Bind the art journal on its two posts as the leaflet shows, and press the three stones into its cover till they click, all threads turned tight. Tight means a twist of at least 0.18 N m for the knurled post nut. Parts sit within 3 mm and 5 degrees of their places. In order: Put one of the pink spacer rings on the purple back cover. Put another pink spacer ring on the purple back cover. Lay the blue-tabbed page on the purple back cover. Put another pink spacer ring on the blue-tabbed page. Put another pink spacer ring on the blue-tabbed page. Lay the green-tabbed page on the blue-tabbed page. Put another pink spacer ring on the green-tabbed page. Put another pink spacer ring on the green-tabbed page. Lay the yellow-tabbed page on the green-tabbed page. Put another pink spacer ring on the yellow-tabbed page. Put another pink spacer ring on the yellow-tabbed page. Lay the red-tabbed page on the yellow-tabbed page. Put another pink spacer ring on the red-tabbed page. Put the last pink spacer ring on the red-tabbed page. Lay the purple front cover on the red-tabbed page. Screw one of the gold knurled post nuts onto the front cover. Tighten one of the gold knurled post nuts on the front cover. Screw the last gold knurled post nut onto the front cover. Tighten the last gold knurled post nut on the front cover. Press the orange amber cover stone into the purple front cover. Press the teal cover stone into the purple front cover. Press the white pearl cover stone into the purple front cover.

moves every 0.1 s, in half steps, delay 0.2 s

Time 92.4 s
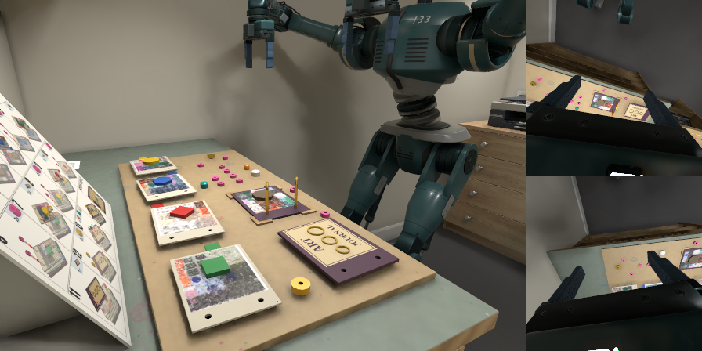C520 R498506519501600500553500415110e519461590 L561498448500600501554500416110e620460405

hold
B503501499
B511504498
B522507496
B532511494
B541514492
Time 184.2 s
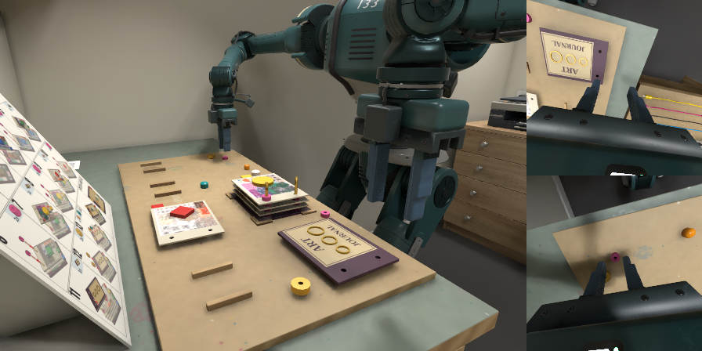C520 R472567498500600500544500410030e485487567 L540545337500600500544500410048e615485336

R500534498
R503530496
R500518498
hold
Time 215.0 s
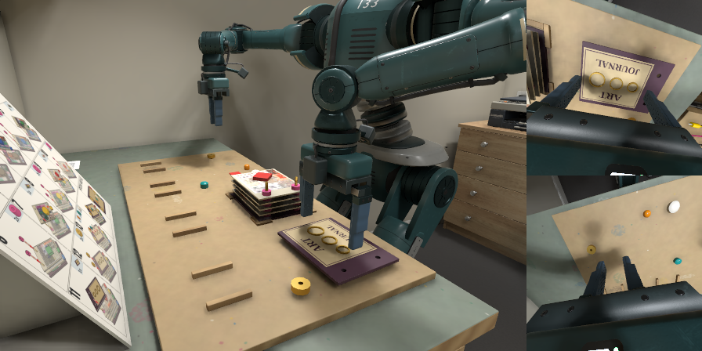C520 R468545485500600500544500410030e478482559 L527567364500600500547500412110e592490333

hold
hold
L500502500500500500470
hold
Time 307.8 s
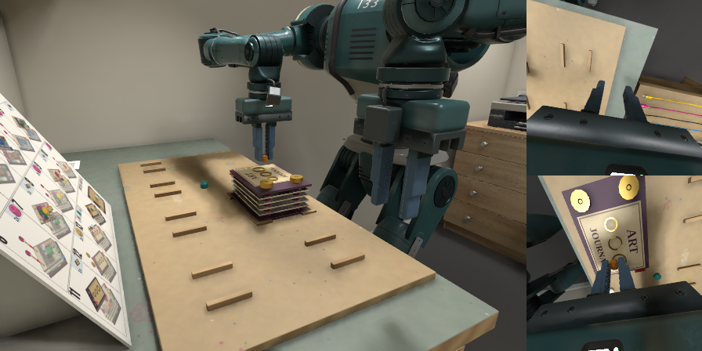C520 R502553417500600501410500457015e469493486 L540545337500600500544500410033e614484336

R503516480
hold
hold
hold
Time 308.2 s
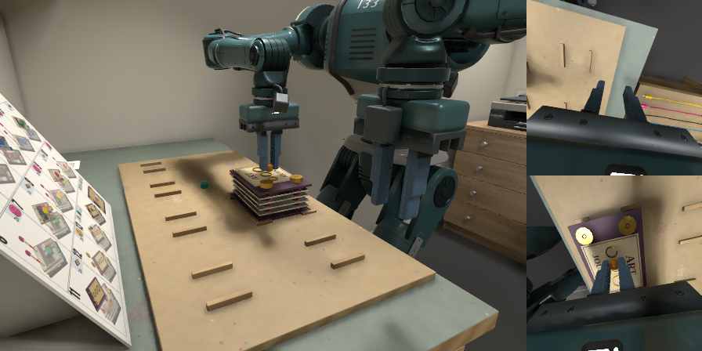C520 R504555409500600500410500457015e473494477 L540545337500600500544500410033e614484336

R506504487
R513508476
R511510481
R503508492
R500506500
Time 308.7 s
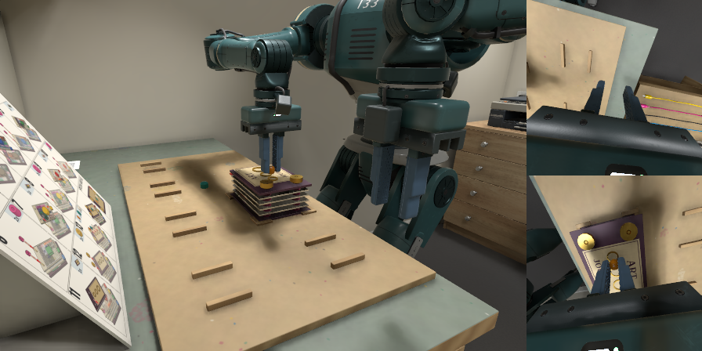C520 R505556406500600500410500457015e475495474 L540545337500600500544500410033e614484336

R500506500
R500508500500502500500
R500508500
hold
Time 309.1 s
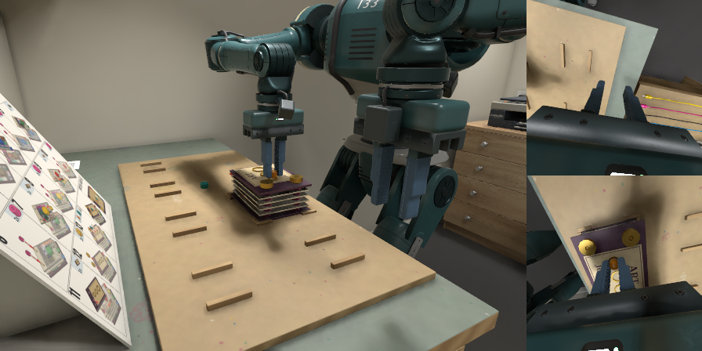C520 R506557405500600500410500457015e475496473 L540545337500600500544500410033e614484336

hold
R498508500
R498512500
R498516500
R498518500
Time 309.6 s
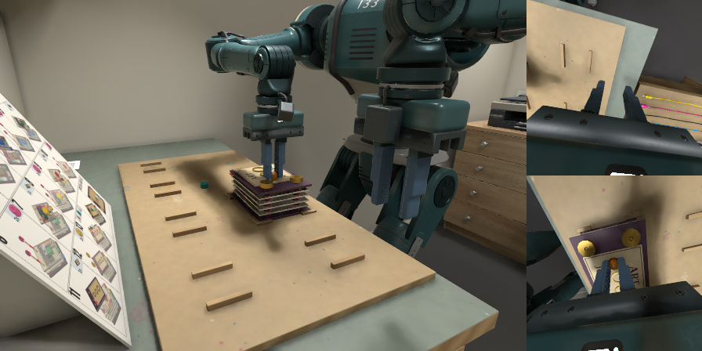C520 R506558405500600500409500458015e475496473 L540545337500600500544500410033e614484336

R498518500
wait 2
R500512500
R500506500
R500500500
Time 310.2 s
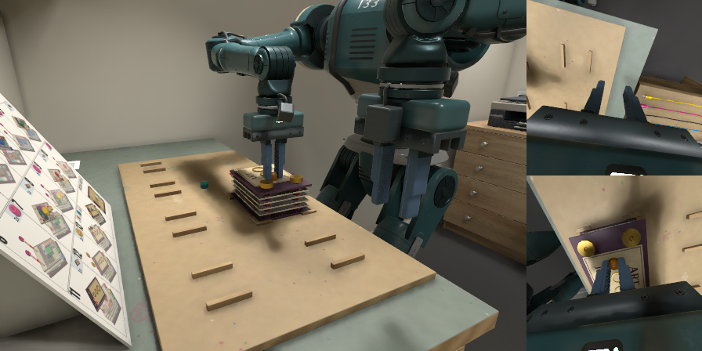C520 R506559405500600500409500458015e475496473 L540545337500600500544500410033e614484336

R500496500
hold
hold
R500496498500500500511
hold
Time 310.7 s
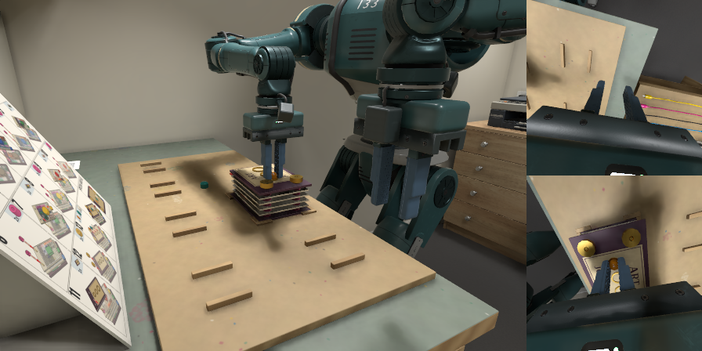C520 R506559405500600500409500458015e475496473 L540545337500600500544500410033e614484336

R500496500
hold
R498490500
R500472500
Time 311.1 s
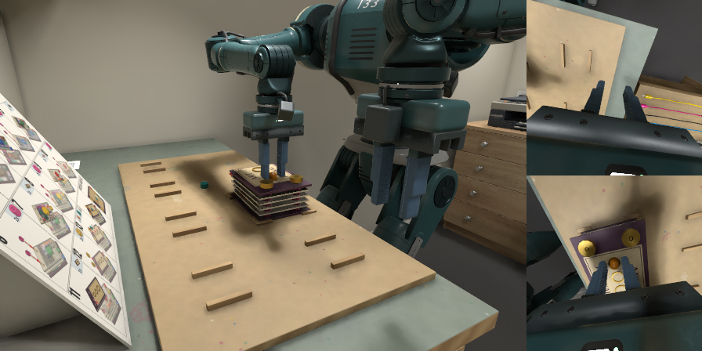C520 R506558405500600500409500458026e475496473 L540545337500600500544500410033e614484336

R491456509500500500506
R475446521
R451458536
R430490551500498500500
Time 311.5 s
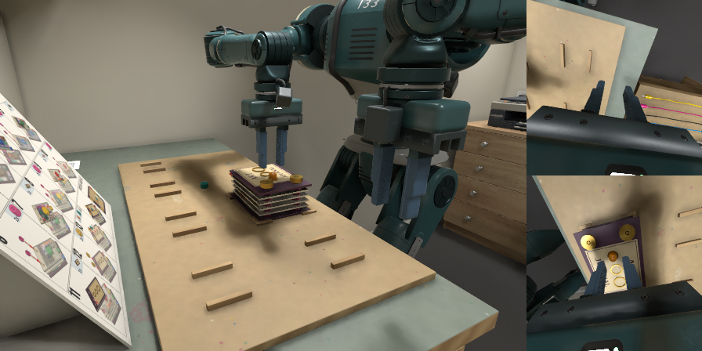C520 R504551406500600500409500458032e474493474 L540545336500600500544500410033e614484336

R419516559
R417528561
R419532559
R419534559
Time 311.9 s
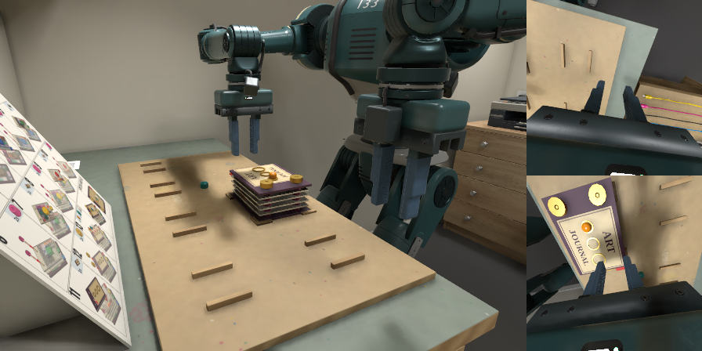C520 R489549418500600500410500457032e468491487 L540545337500600500544500410033e615484336

R419538559
R424546556502498500500
R444550543
R468548524500500500500
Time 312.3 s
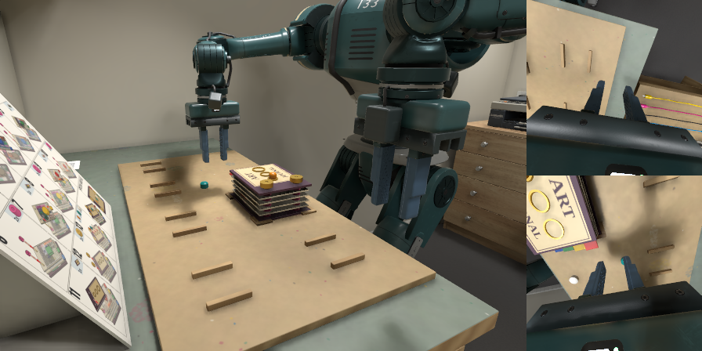C520 R471557430500600500410500457032e465493503 L540545337500600500544500410033e615484336

R487536508
R496518501
hold
hold
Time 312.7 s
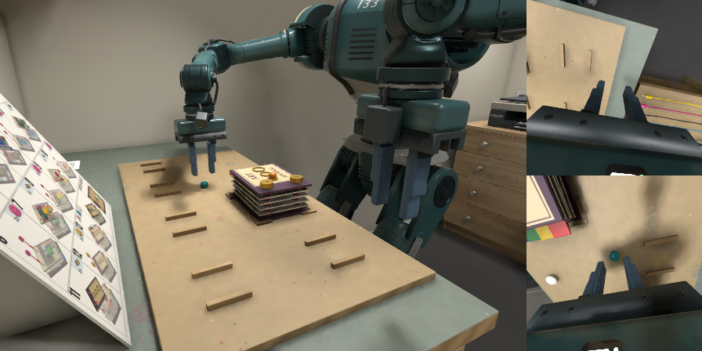C520 R465566435500600500410500456032e465498509 L540545337500600500544500410033e615484336

R502514500
R502528500
R500534500
R500530498
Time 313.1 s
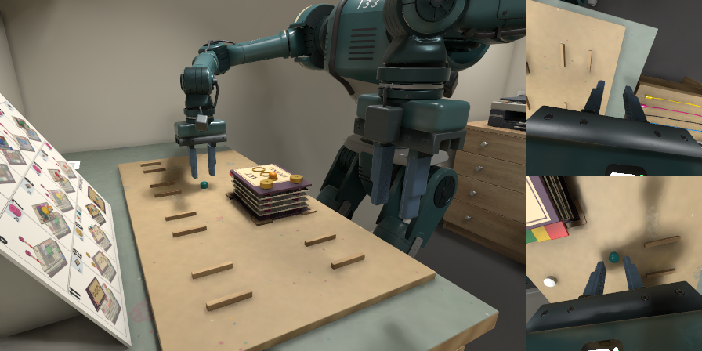C520 R465569435500600500410500456032e465498508 L540545337500600500544500410033e614484336

R500518498
hold
R500500500
R500500500500500500477
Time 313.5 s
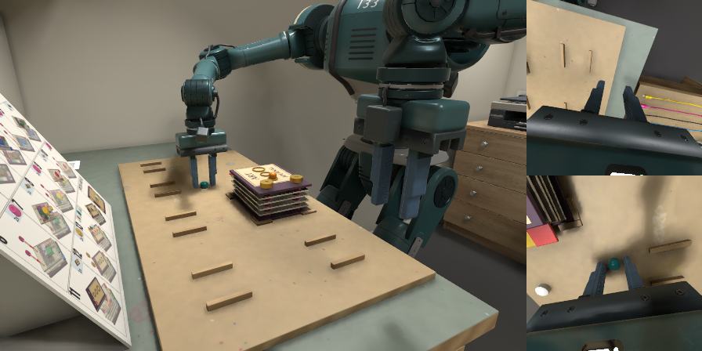C520 R465574435500600500410500456032e466502508 L540545337500600500544500410033e614484336

hold
hold
hold
R500496500
R500480500
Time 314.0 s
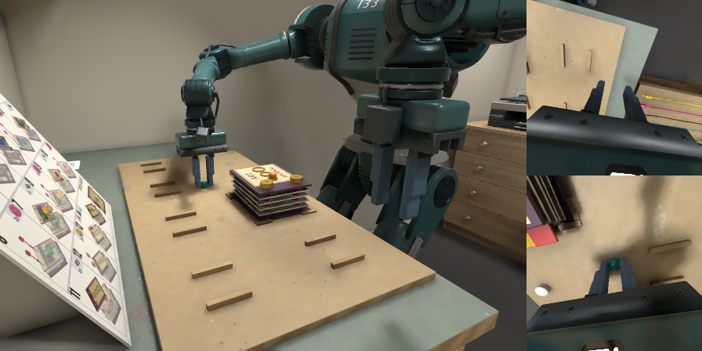C520 R465574435500600500410500456019e466502507 L540545337500600500544500410033e614484336

R502460500
R506438497
R515422492
R539426481
